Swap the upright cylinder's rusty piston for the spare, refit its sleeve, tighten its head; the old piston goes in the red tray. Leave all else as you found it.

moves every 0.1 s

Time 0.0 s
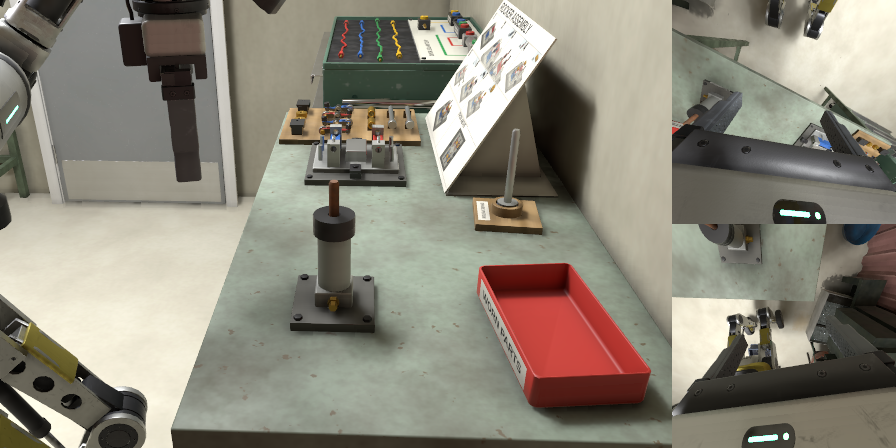C527 R465557399500600500522500402110e411518355 L450552473500600500478500598110e412511533

hold
B504500497
B516500490
B531499480
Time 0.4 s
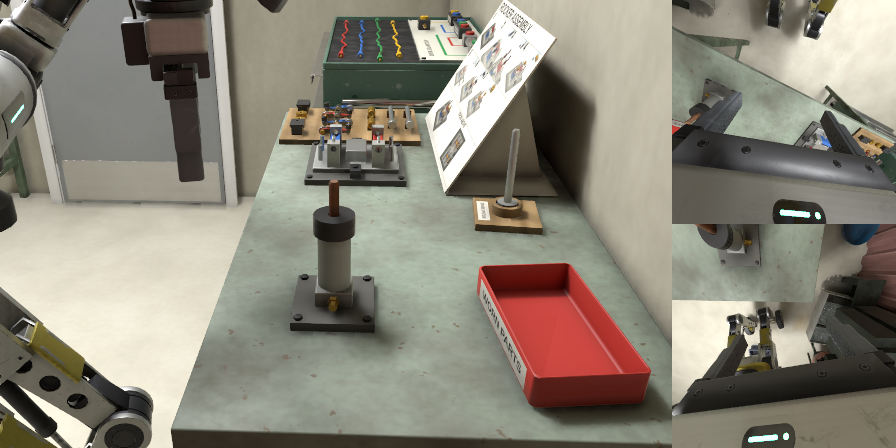C527 R467556398500600500520500402110e412518355 L453552472500600500480500598110e415511533

B545499471
R502501499 B554498465
B559498462
B559498462
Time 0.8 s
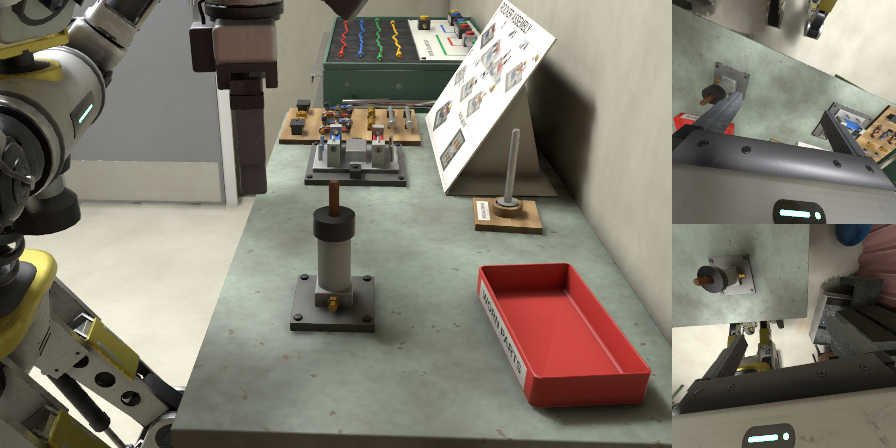C527 R484557391500600500509500400110e423518354 L478552466500600500490500600110e443511531

L500500499 B553499465
B543499472
B530499480
B515499490
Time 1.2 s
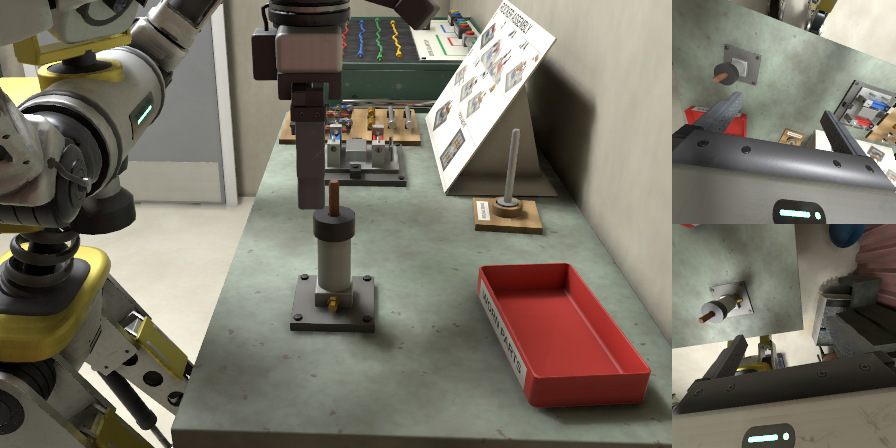C527 R496557385500600500502500400110e432518353 L495552461500600500498500600110e468511527

R499500501
hold
hold
hold
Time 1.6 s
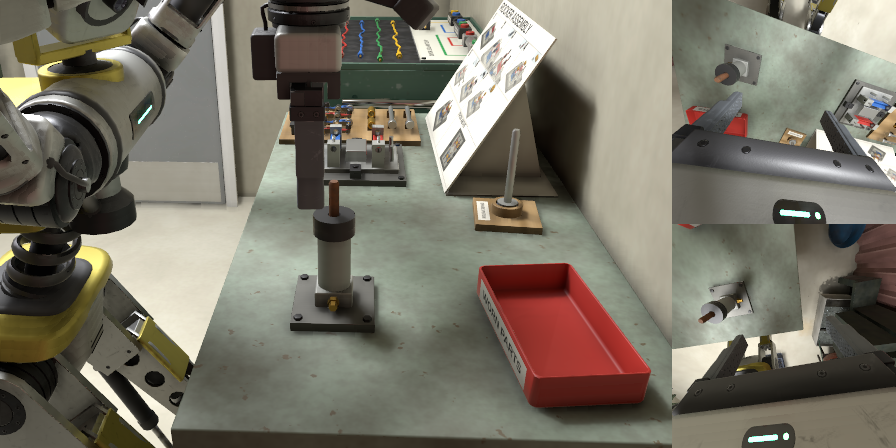C527 R495557385500600500502500400110e433518353 L494552461500600500498500600110e469511527

hold
hold
R501503508500513500466 L502503502496491499460
R502506517500527500500 L505506504492481497460
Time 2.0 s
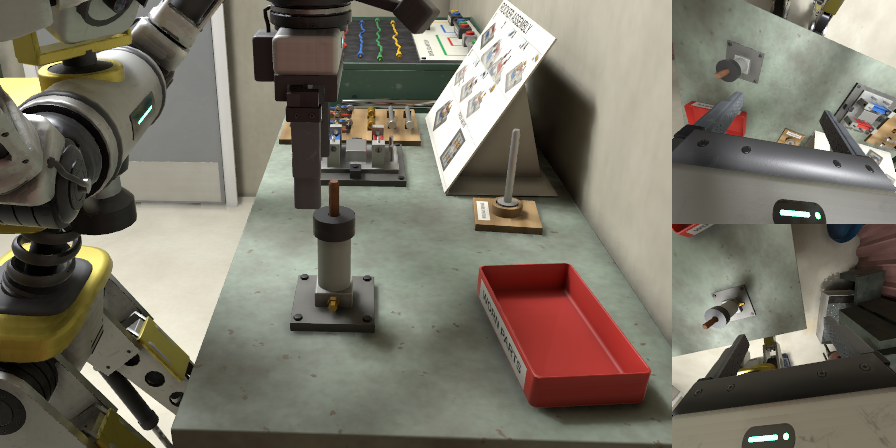C527 R495557386500600500495500400105e433517353 L494552460500600498493502600108e469511528

R503509526500539500500 L508508508488472497460
R503511531500547500500e509489513 L510509509484466498467e488500533
R503512533500552500500e516496508 L511510509482463500500e486501535
R503512533500553500500e521502504 L511510508481462502500e486503534
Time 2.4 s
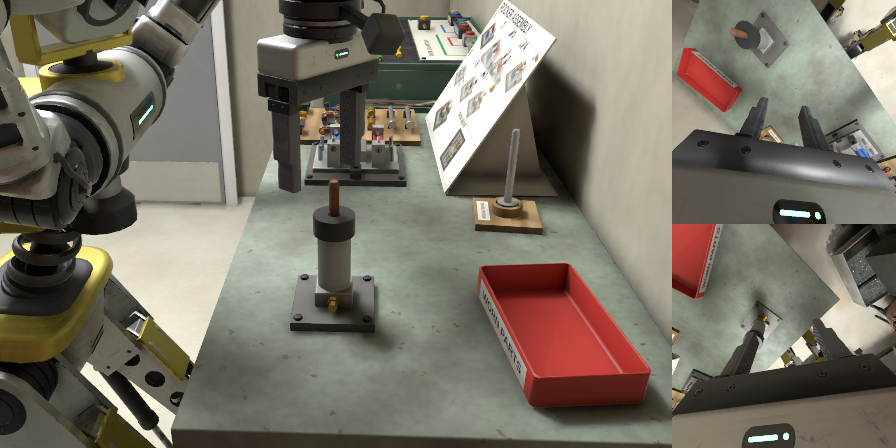C527 R497562399500600500436499423076e437513359 L499556464509597479449523583044e465511541

R503512533500553500500e524504504 L511510508480463504500e486506533
R503512533501553500500e523503506 L511510509479464506500e486507533
R504512533501553499500e524503508 L510510509478465508500e486509531
R504512532500553499500e527506508 L510509509477466510500e486510530
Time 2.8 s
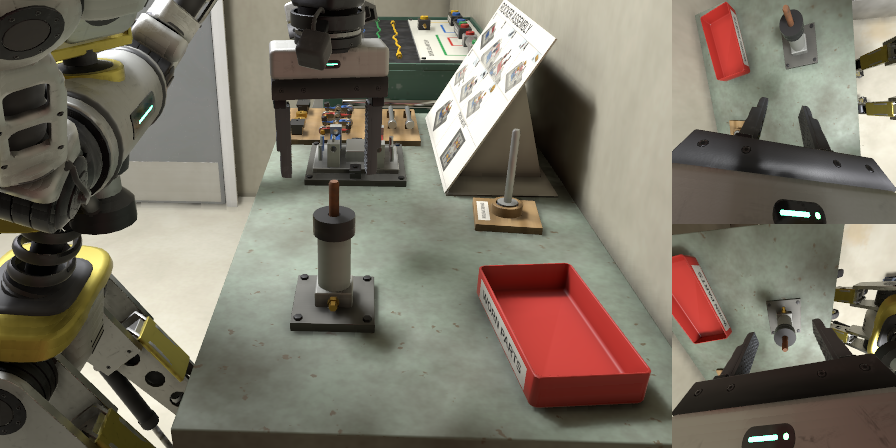C527 R498567414500600500400500500076e447514362 L504561468519587454411535529044e459514555

R503512532500553500500e530509508 L511509510476467512500e486511528
R503511530501550500500e527508510 L511509510476468513500
R502508523501538500500e519504510 L510509509476471515500
R502505515500525500500e512503507 L509507508476474515500
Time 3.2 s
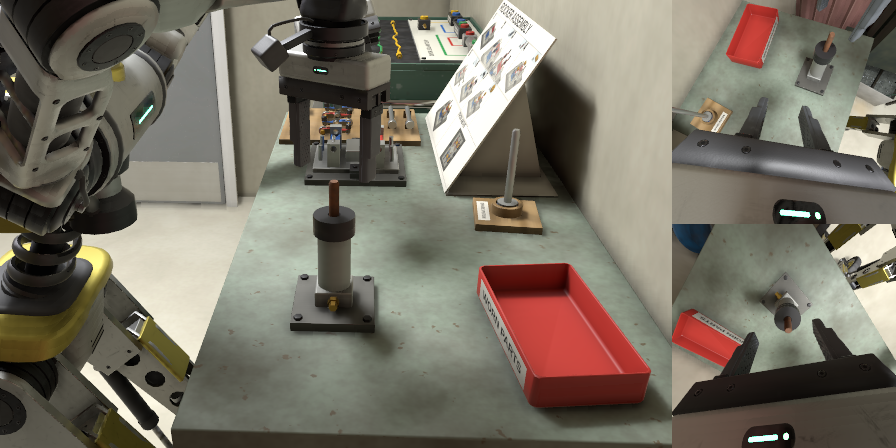C527 R499571425500600500416500555076e458516366 L508565472527574438404520482044e454519566

R501503508500514500500e508504503 L507505507481481513500
R501502504500507500500e505504500 L505503505487488509500
R500500501e502502499 L502502502493494505500e500508507
hold
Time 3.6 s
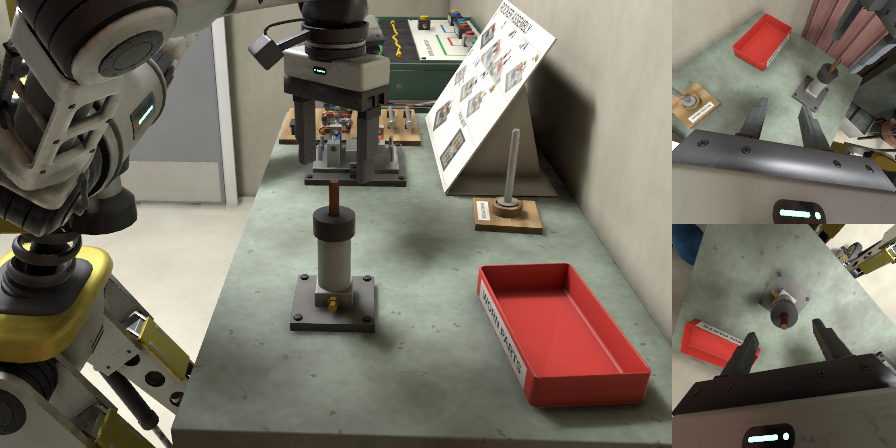C527 R500572427500600500425500566076e460518367 L510566474530564429408499460044e452523571

L500500500
hold
hold
hold
R500509500500513500492
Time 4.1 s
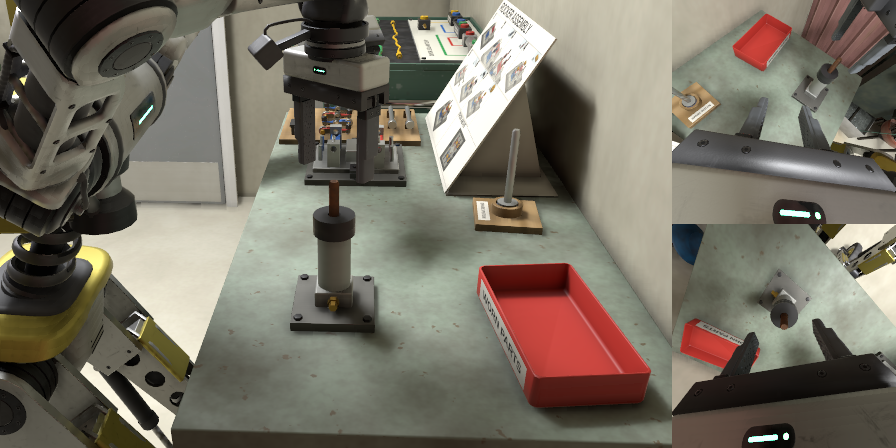C527 R500572427500600500425500566076e460518367 L510566474530564429408500460044e452524571

R500518500500526500500e504506496
R500527499500538500500e505508496
R500533499501545500500e507510495
R499532500500545499500e506508497
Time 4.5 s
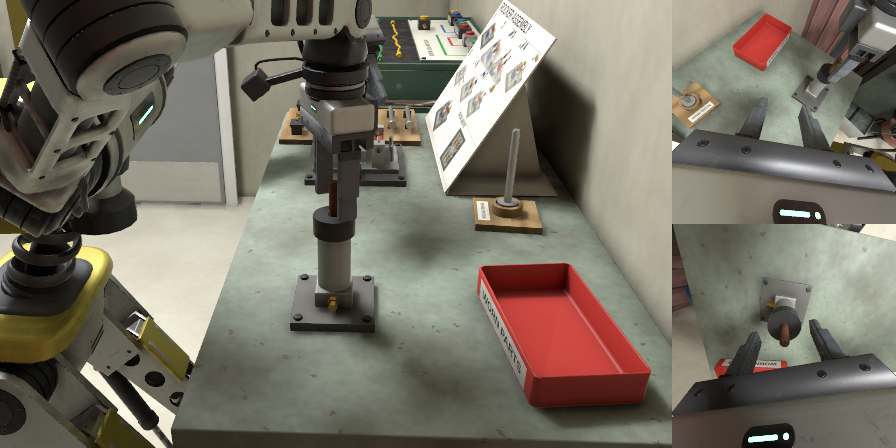C527 R500584427500600500474500597068e462520366 L510566474530564430408500460044e452524571

R499527500500538499500e507507498
R500519500500524500500e506508498
R500512500500511500500e506508497
R500507500500504500500
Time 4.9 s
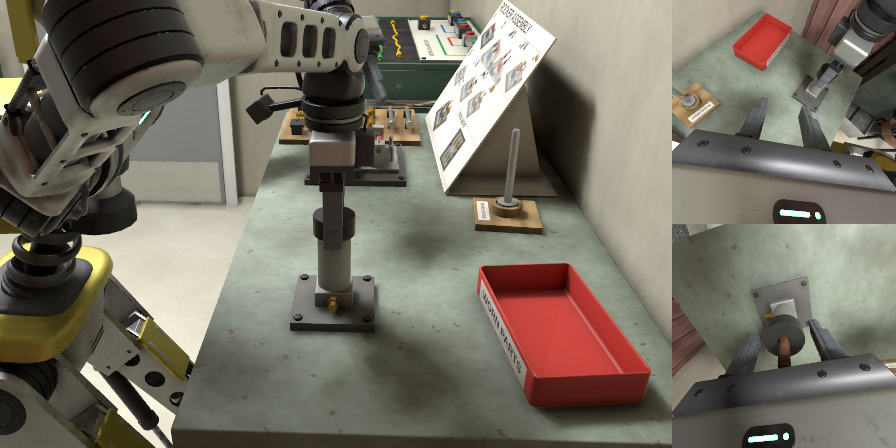C527 R500592427500600500504500600068e465524365 L510566474530564430408500460044e452524571

R500504500500501500460
R500502500500500500460
R500500500500500500460
R500500499500500500490
R500500499500500500490
R500500499500500500490
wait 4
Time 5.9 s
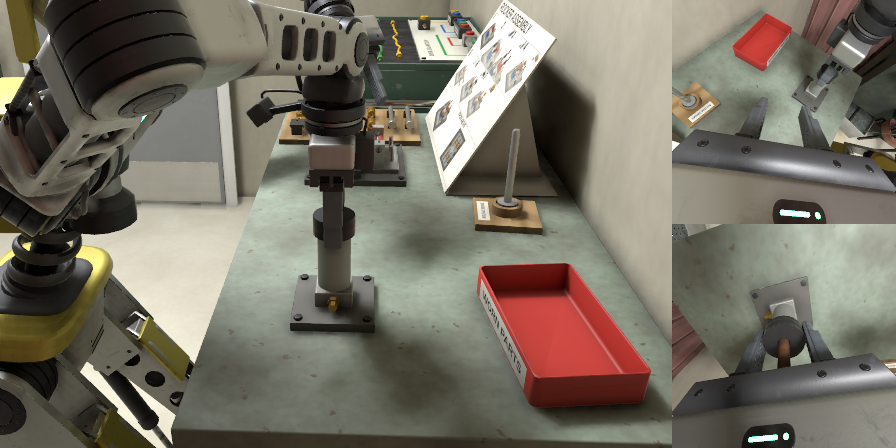C527 R500592427500600500505500600049e465524365 L510566474530564430408500460044e452523571

R500500499500497500500
R500500499500492500500
R500500499500482500500
R500500499500472500500
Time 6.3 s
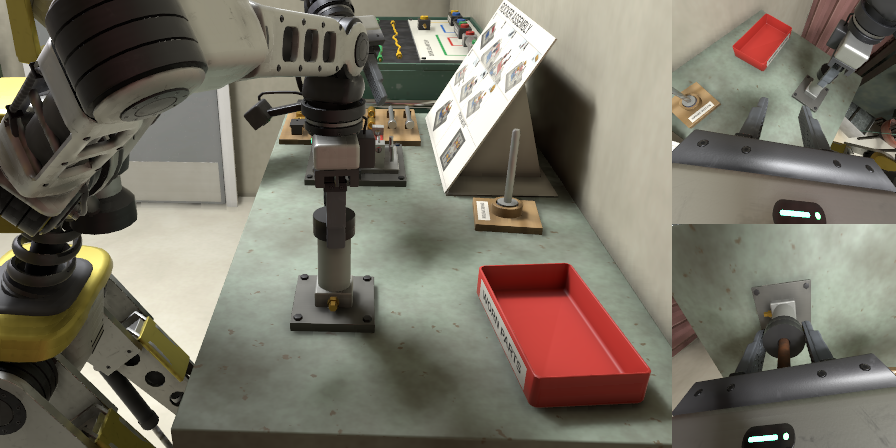C527 R500592427500600500489500599049e466525364 L510566474530564430408500460044e452523571

R500500499500457500500e505511495
R500500499500445500500
R500500499500440500500e506514494
R500500499500440500500
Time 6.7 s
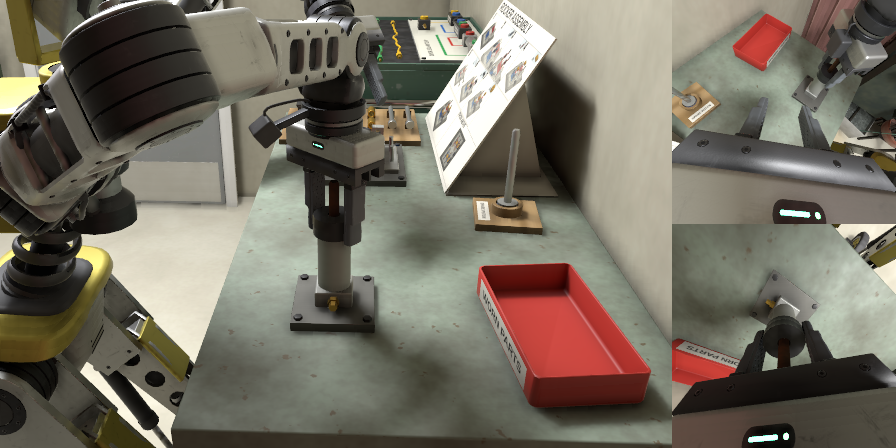C527 R500592427500600500422500563049e468529363 L510566474530564430408500460044e452523571

R500500499500440500500e506513496
R500500499500440500500
R500500499500439500500e501504499
R500500499500439500500
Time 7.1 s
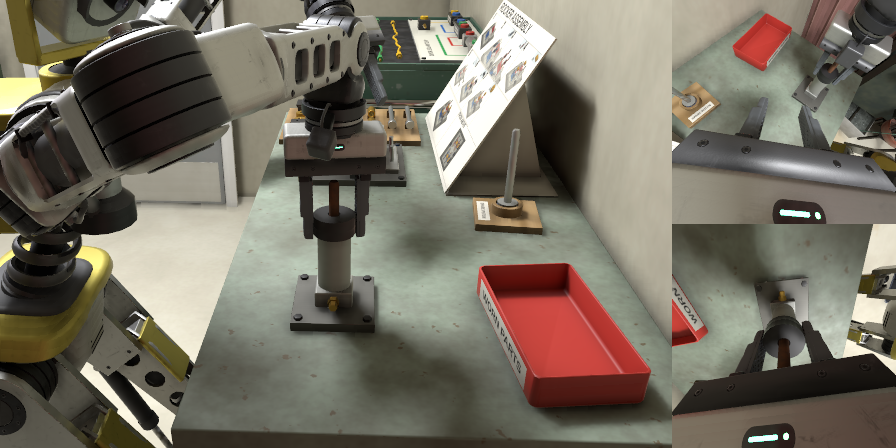C527 R499592427500600500402500480049e469533361 L510566474530564430408500460044e452524571

R500500499500440500500e500500500
R500500499500440500500
R500500499500440500500e500500500
R500500499500440500500
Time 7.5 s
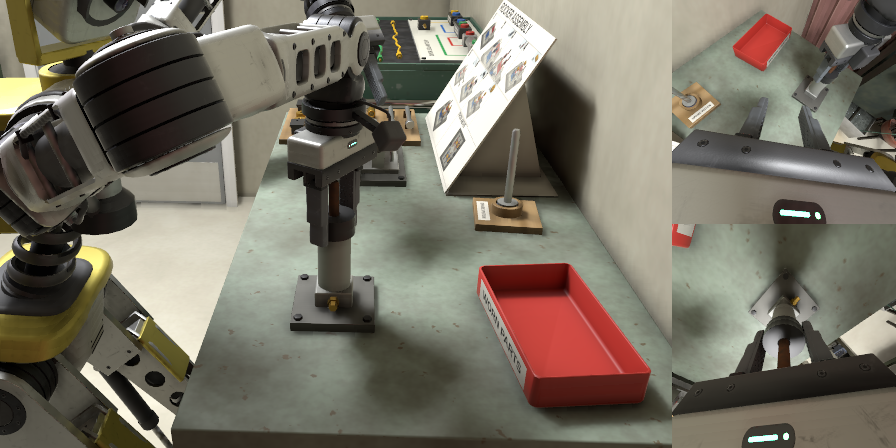C527 R499592427500600500443500418049e470533361 L510566474530564430408500460044e452524571

R500500499500440500500e500500500
R500500499500440500500e499497501
R500500499500440500500
R500500499500442500500
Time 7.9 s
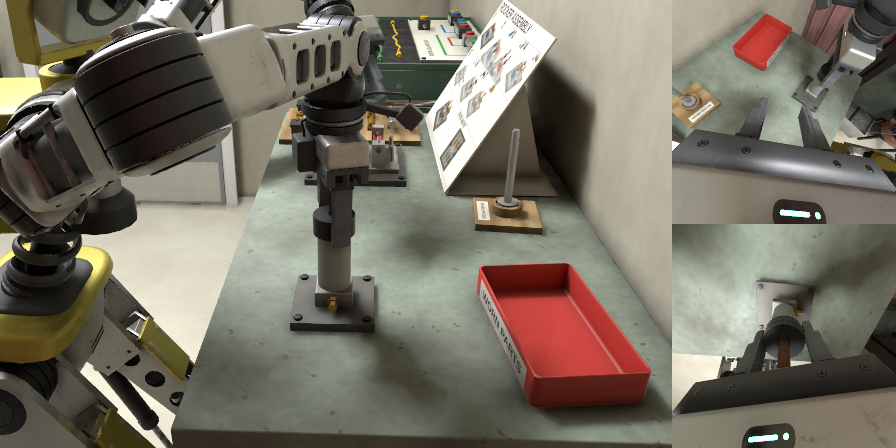C527 R499592427500600500527500404049e470533361 L510566474530564429408500460044e452524571

R500500499500452500500
R500500499500466500511
R500500500500487500500
R500500500500508500500e501501500
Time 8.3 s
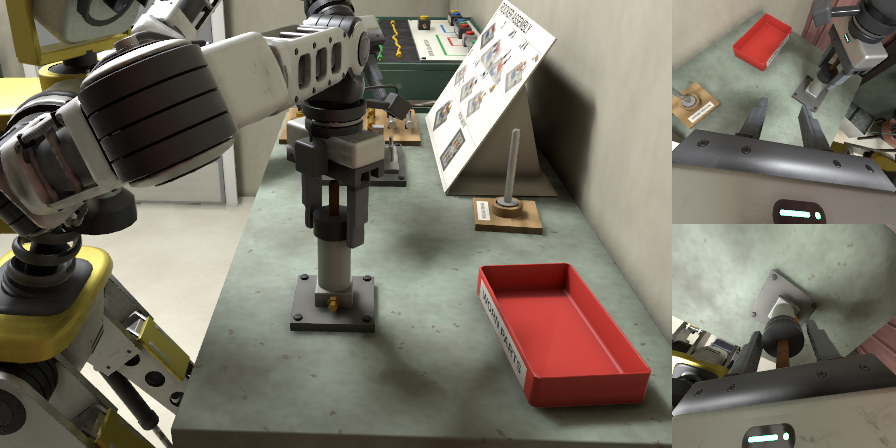C527 R499592427500600500569500428060e470535361 L510566474530564430408500460044e452524571

R500500501500532500500
R500500500500550500500
R500500500500559500500e495490502
R500500500500561500500
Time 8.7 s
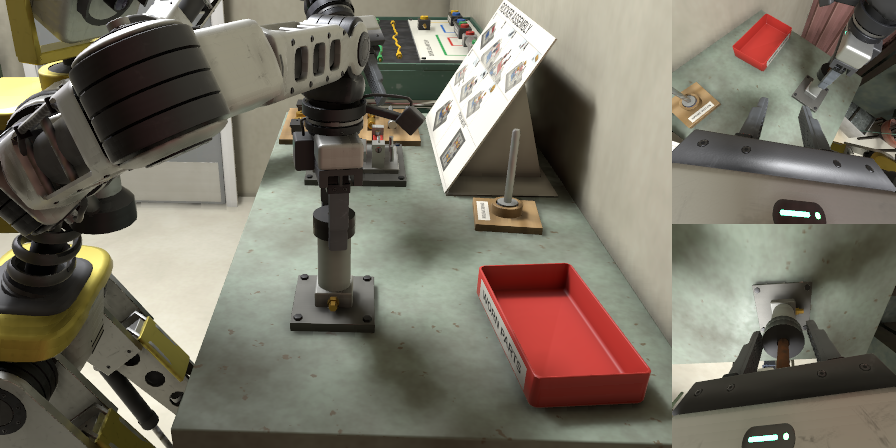C527 R499592427499600500514500401060e469532362 L510566474530564430408500460044e452523571

R500500500500560500500
R500499501500560500500e494489504
R500500501500560500500
R500500500500560500500
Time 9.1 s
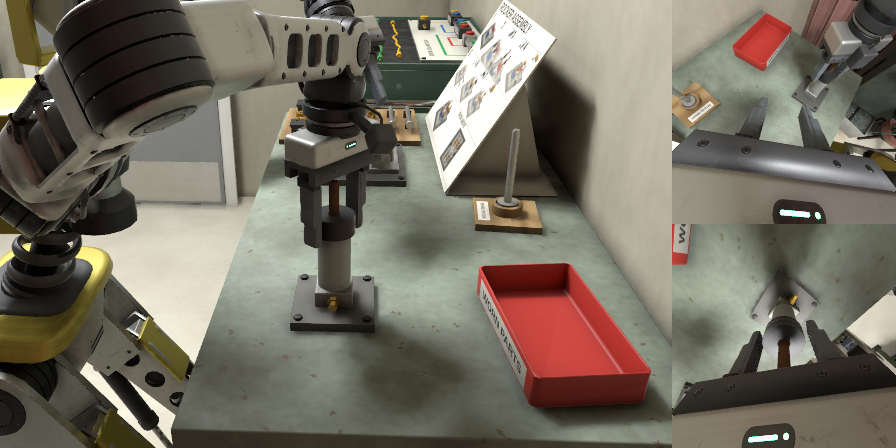C527 R500592427499600500425500434060e467527364 L510566474530564430408500460044e452524571

R500500500500560499500e493487505
R500500500500561500500e495491503
R500500500500561500500e498496501
R500500500500560500500e500500500
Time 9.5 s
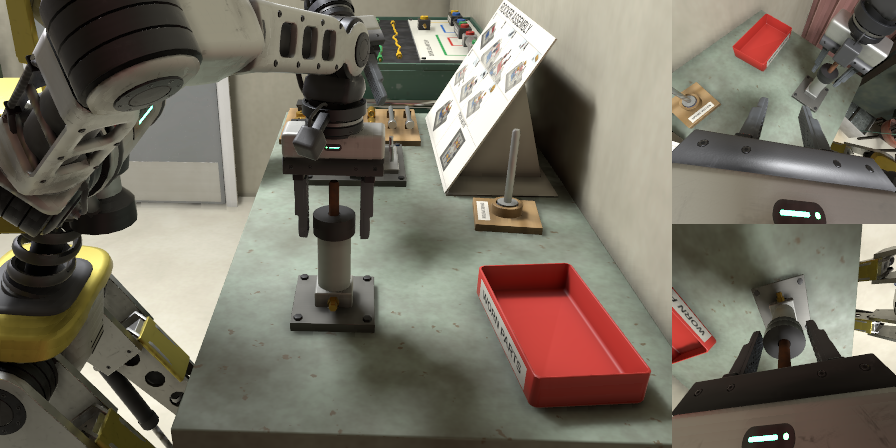C527 R499592427500600500401500517060e465523365 L510566474530564430408500460044e452524571

R500500500500560500500e499499500
R500500500500560500500e500501499
R500500500500560500500e500499500
R500500500500560500500e500500500
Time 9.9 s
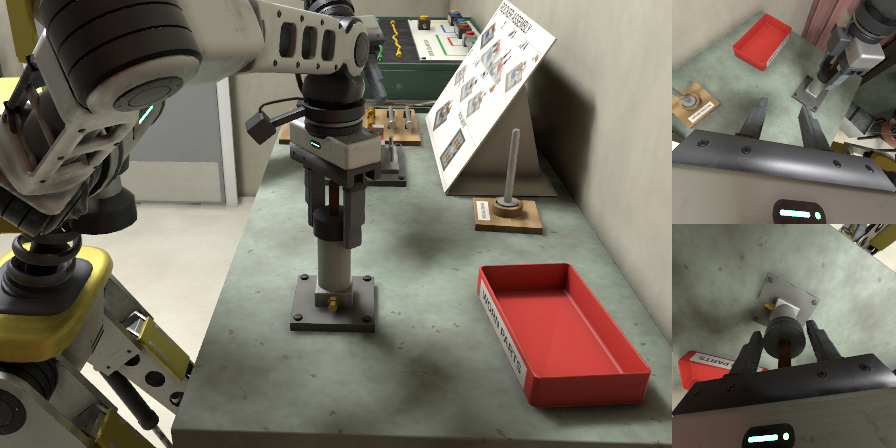C527 R499592427500600500450500587060e465523365 L510566474530564430408500460044e452523571

R500500500500561500500e500500500
R500500500500561500500e500500500
R500500500500560500500e501501500
R500500500500560500500e500499501
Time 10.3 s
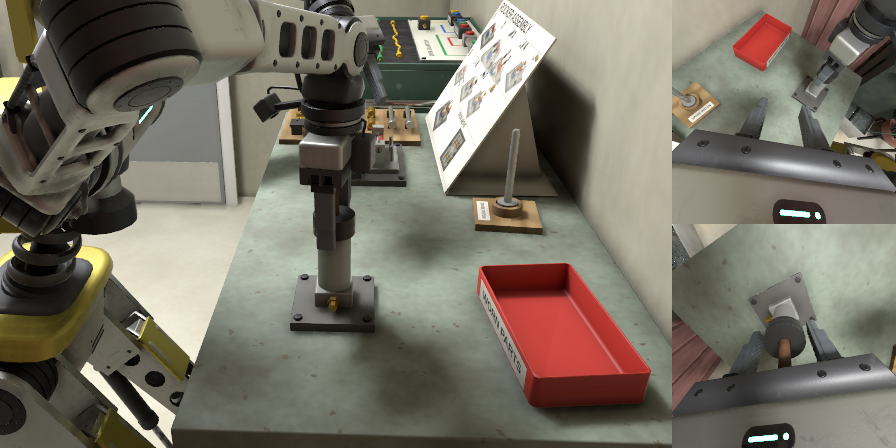C527 R499592427500600500535500594060e465523365 L510566474530564430408500460044e452523571

R500500500500560500500e501501500
R500500500500559500500e500499501
R500500500500548500500e501502500
R500500500500535500460e501502500
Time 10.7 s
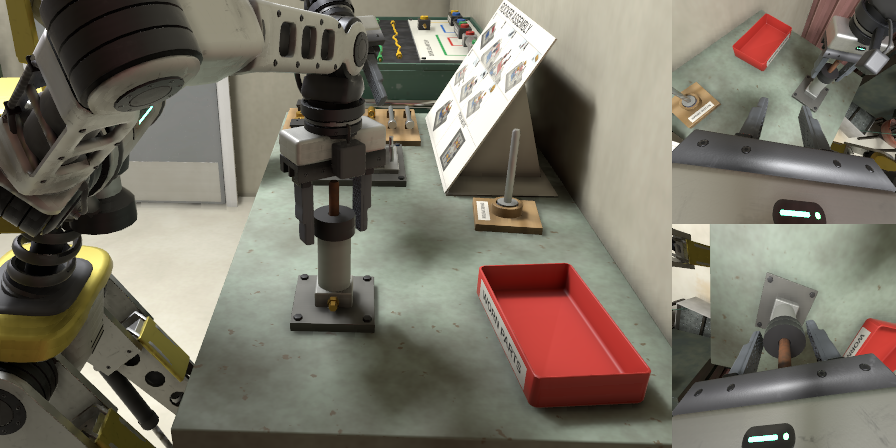C527 R499592427500600500587500549060e465523365 L510566474530564430408500460044e452524571

R500500500500519500460
R500500499500504500460
R500500499500488500490
R500500499500474500490
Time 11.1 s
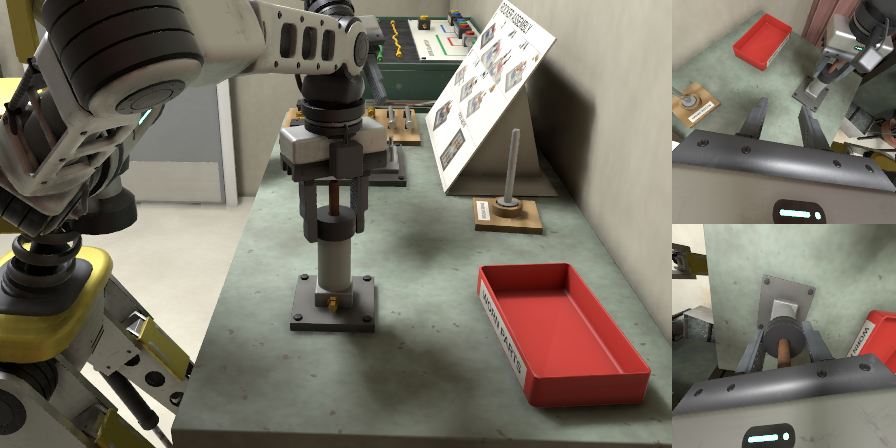C527 R500592427500600500590500544049e465523365 L510566474530564430408500460044e452524571

R500500499500459500490e506510496
R500500499499448500500
R500500499499442500500e507514495
R500500499500441500500
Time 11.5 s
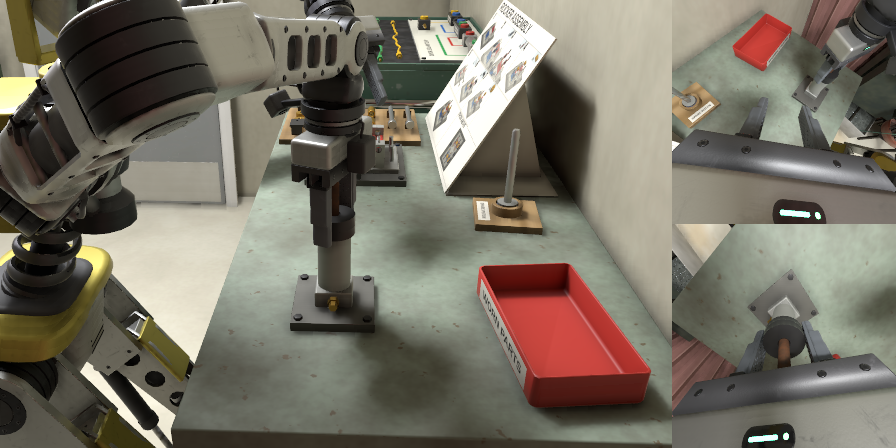C527 R500592427501600500535500594049e467528363 L510566474530564430408500460044e452523571

R500500499500441500500e506513496
R500500499500441500500
R500500499500441500500
R500500499500441500500
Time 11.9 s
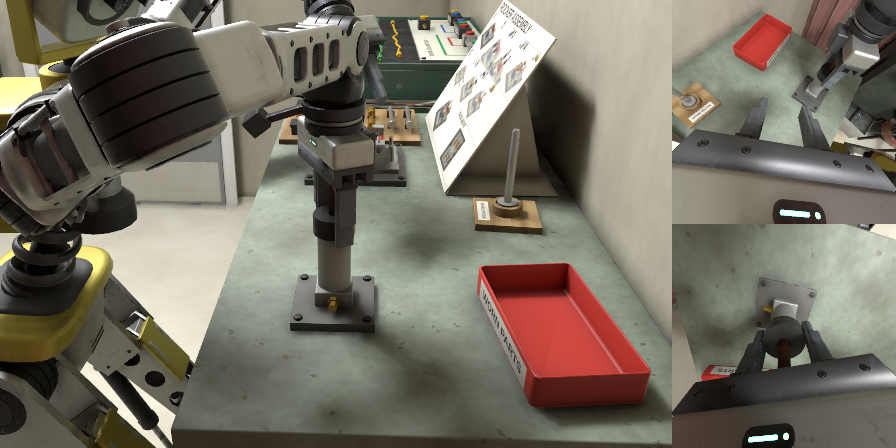C527 R500592427500600501451500587049e469532361 L510566474530564429408500460044e452523571

R500500499500441500500
R500500499500441500500e499498501
R500500499500441500500
R500500499500441500500e499498501
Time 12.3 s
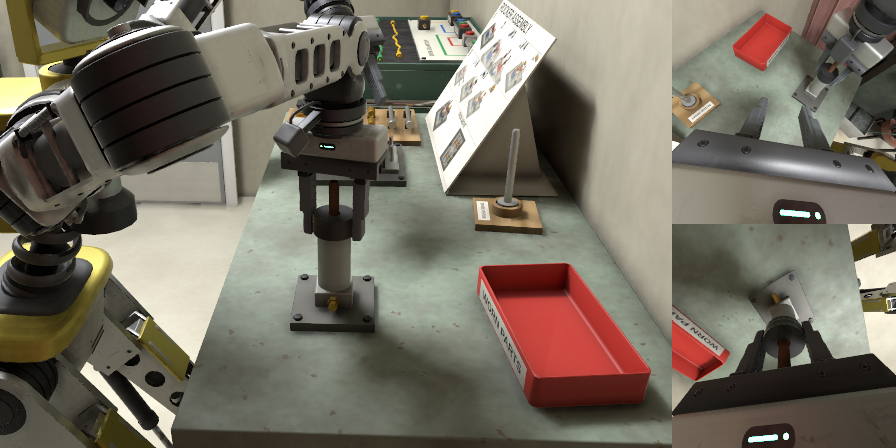C527 R500592427500600501402500520049e469533361 L510566474530564430408500460044e452524571

R500500499500441500500
R500500499500441499500
R500500499500441500500e499498500
R500500499500441500500
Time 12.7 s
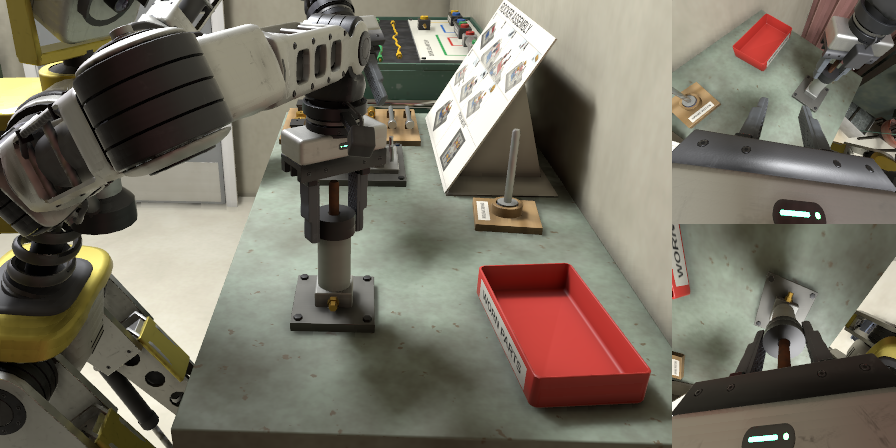C527 R499592427499600500421500439049e470533361 L510566474530564430408500460044e452524571

R500500499500441499500e499499500
R500500499500440500500
R500500499500440500500e500500500
R500500499500441500500
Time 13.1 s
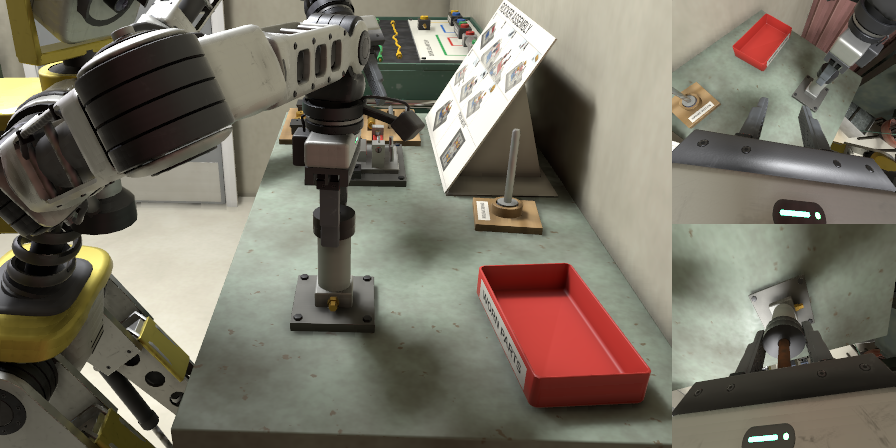C527 R499592427499600500496500400049e470533361 L510566474530564430408500460044e452524571

R500500499500441500500
R500500499500443500500
R500500499500453500500
R500500499500466500511
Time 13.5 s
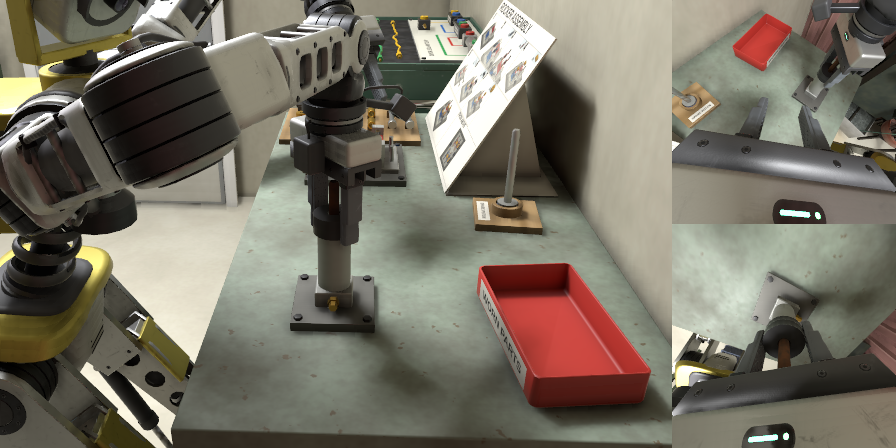C527 R500592427500600499564500423049e471535361 L510566474530564430408500460044e452524571

R500500499500482500500
hold
hold
hold
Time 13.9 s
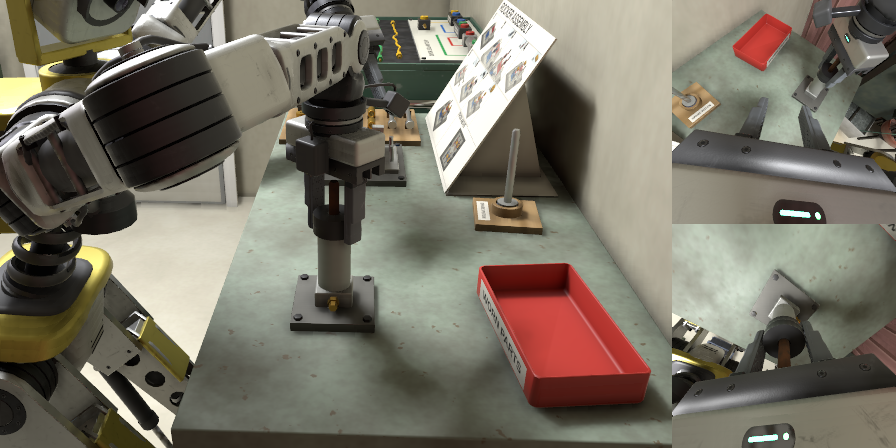C527 R500592427500600499572500431049e471536361 L510566474530564430408500460044e452524571

hold
hold
hold
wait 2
R500500501500506500500
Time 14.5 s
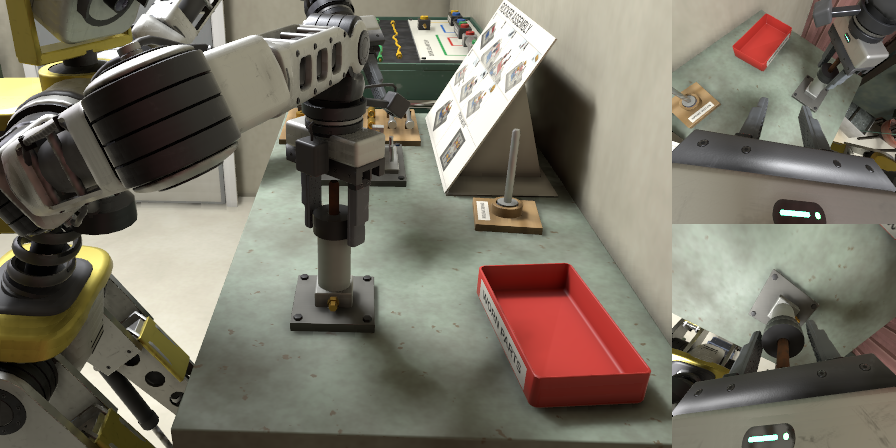C527 R500592427500600499572500430060e471536361 L510566474530564430408500460044e452524571

R500500501500515500500
R500500500500533500500
R500500500500550500500e496493501
R500499500500559500500
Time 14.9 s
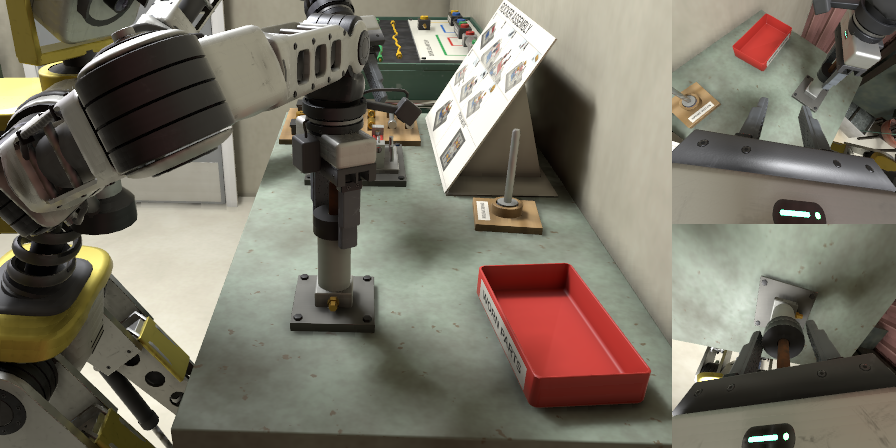C527 R499592427500600499534500406060e470533362 L510566474530564430408500460044e452524571

R500499500500560500500e495490502
R500500500500560500500
R500501500500560500500e494489503
R500500500500561499500
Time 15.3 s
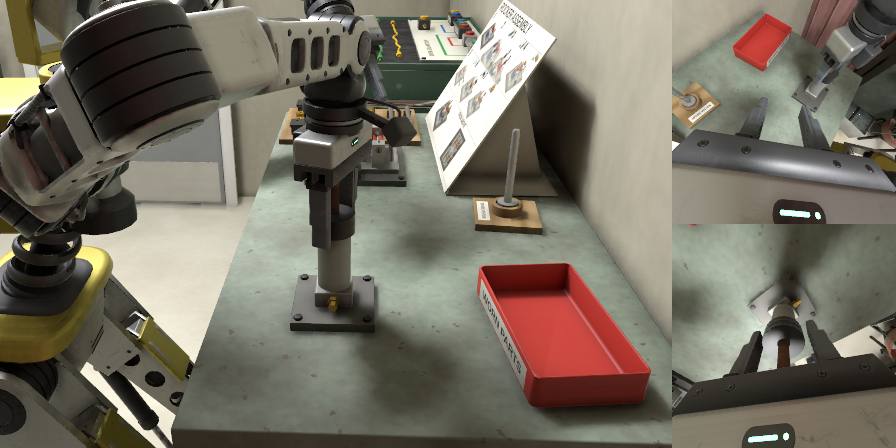C527 R499592427499600500459500409060e468529363 L510566474530564430408500460044e452524571

R500500500500561499500e493488503
R500500500500560500500
R500500500500560500500
R500499500500560500500e497495502
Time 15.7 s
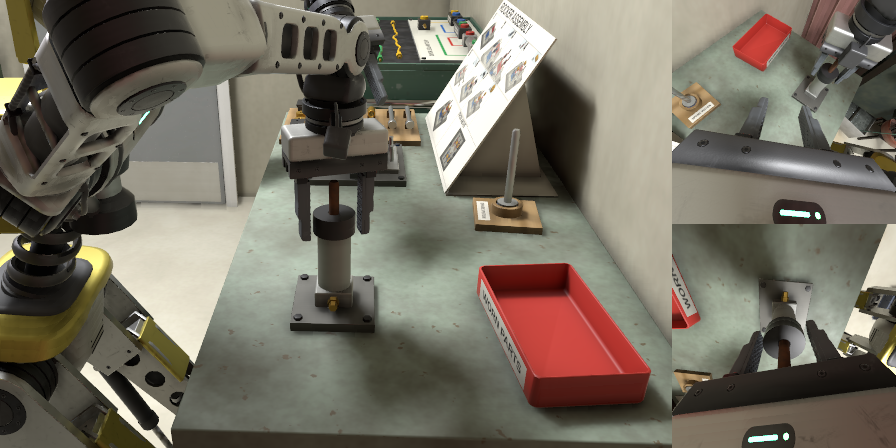C527 R500592427500600500401500485060e465523365 L510566474530564430408500460044e452524571

R500500500500560500500e500501499
R500501500501560500500e500502498
R500500500500561500500e500501499
R500499500500561500500e500499500
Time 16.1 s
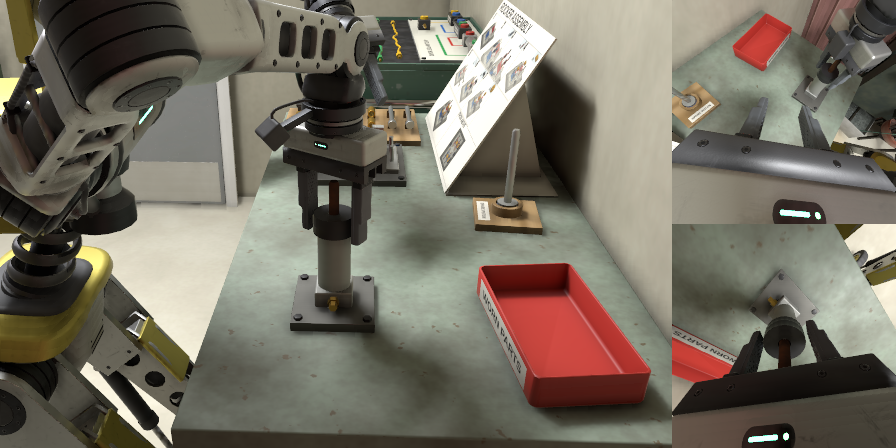C527 R499592427500600500425500567060e465523365 L510566474530564430408500460044e452524571

R500500500500560500500e501500500
R500500500500560500500e499499501
R500500500500560500500e500501500
R500500500500560500500e500500500
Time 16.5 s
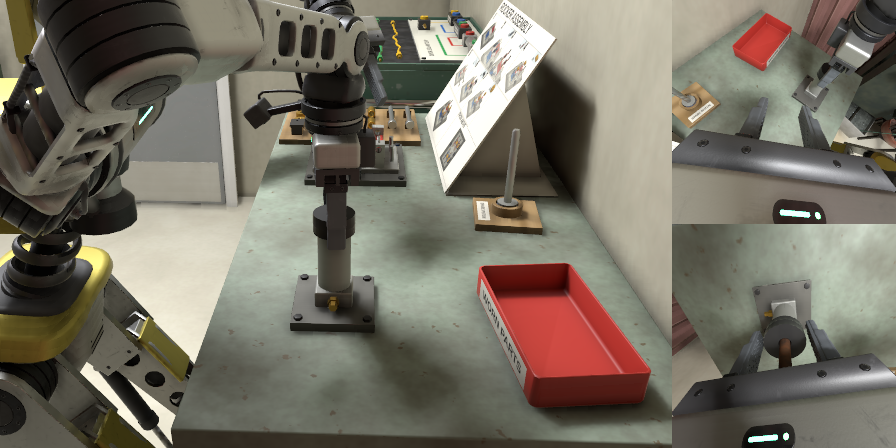C527 R500592427500600500504500600060e464523365 L510566474530564430408500460044e452524571

R500500500500560500500e500499501
R500500500500561500500e501501500
R500500500500559500500e500499501
R500500500500548500500e501501500
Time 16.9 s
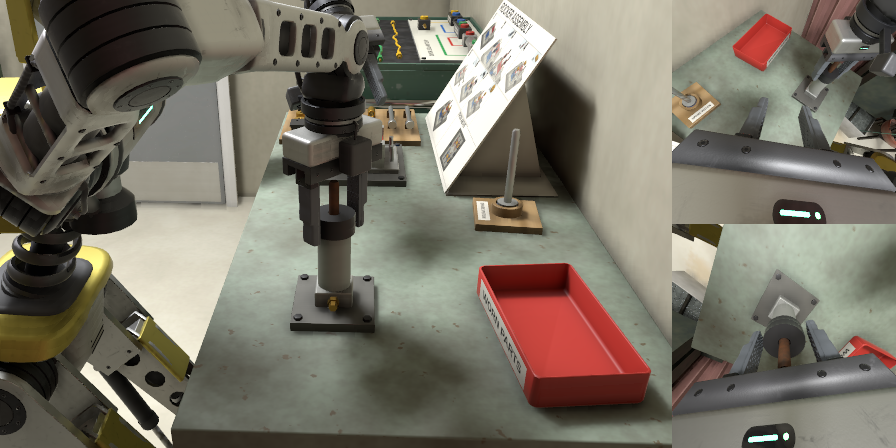C527 R500592427500600500572500569060e465523365 L510566474530564430408500460044e452523571

R500500500500535500460e502503499
R500500500500519500460
R500500500500504500460
R500500500500488500490
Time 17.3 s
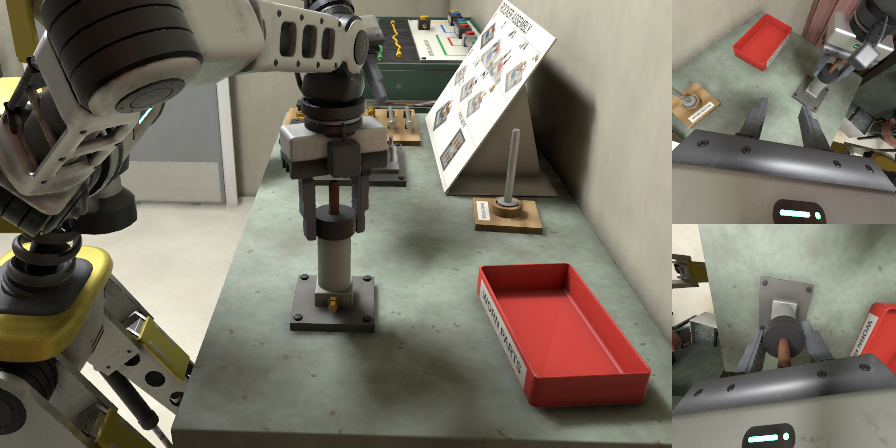C527 R500592427501600500594500533049e465523365 L510566474530564430408500460044e452523571

R500500500500474500490
R500500500499459500490e506511495
R500500500499448500500
R500500500500442500500e506513495
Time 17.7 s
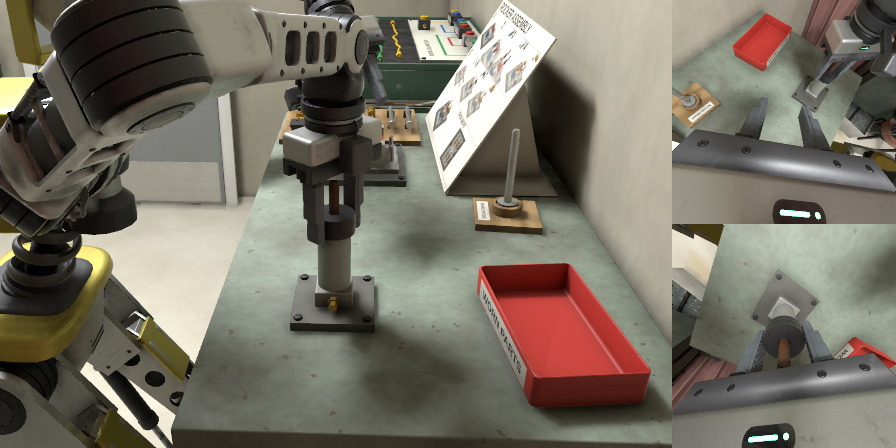C527 R500592427501600500563500577049e467527363 L510566474530564430408500460044e452523571

R500500500500441500500
R500500499499441500500e506513496
R500500499500441500500
R500500499500441500500
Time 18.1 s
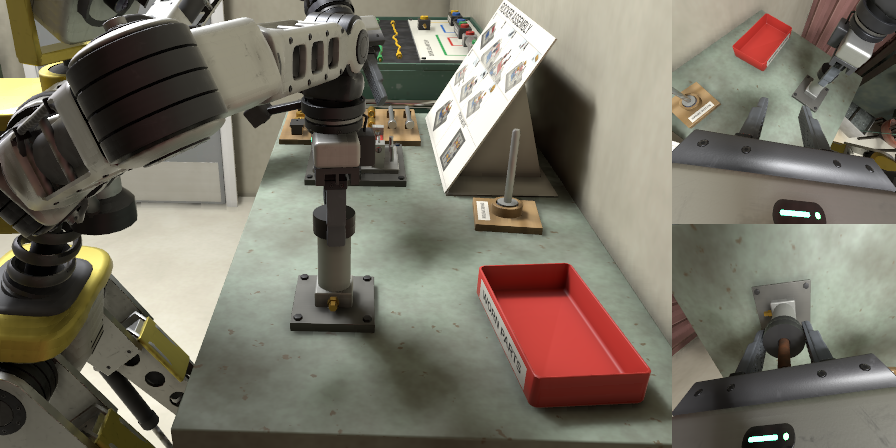C527 R500592427500600501482499598049e469532361 L510566474530564430408500460044e452524571

R500500499499441500500
R500500499500441500500
R500500499500441500500e499497501
R500500499500441500500
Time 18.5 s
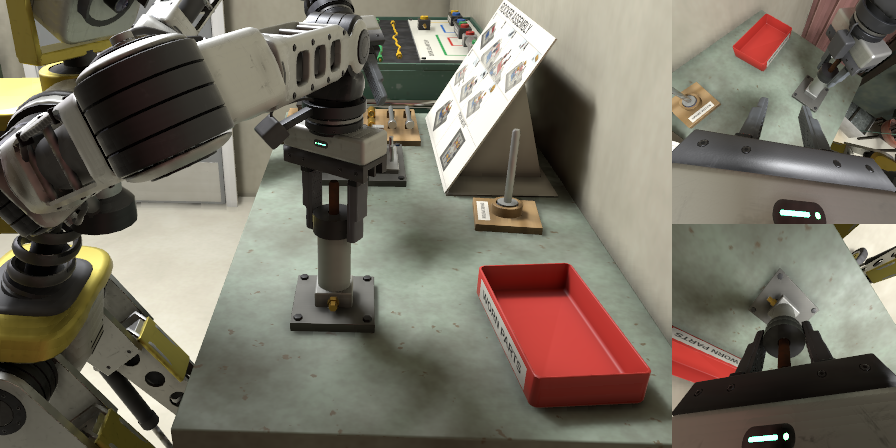C527 R500592427500600501414500551049e470533361 L510566474530564429408500460044e452524571

R500500499500441500500e498496501
R500500499500441499500
R500500499500441500500e500499500
R500500499500441500500
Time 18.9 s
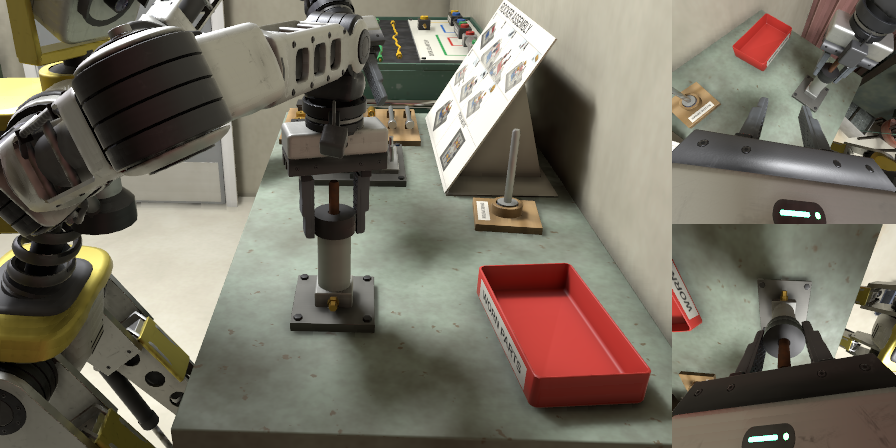C527 R499592427499600500405500468049e470533361 L510566474530564429408500460044e452523571

R500500499500441499500
R500500499500441500500e499499500
R500500499500441500500
R500500499500441500500e498498500
